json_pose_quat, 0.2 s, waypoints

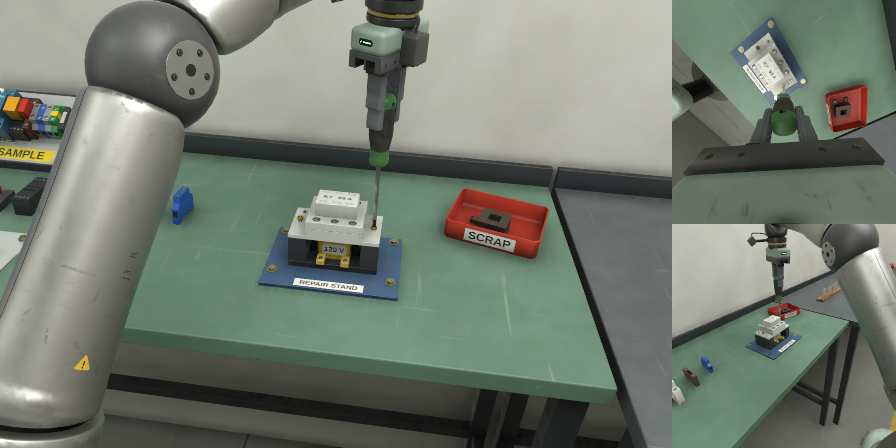R 578 -235 238, -1 1 -100, 88 -47 -1, 31. Camera -161 -262 535, 84 9 -54, 14 -99 4
{"arm": {"position": [0.578, -0.235, 0.238], "rotation": [0.005, -0.858, -0.513, 0.001], "gripper": 0.031}}

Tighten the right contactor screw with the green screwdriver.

{"arm": {"position": [0.578, -0.235, 0.247], "rotation": [0.004, -0.844, -0.536, 0.000], "gripper": 0.022}}
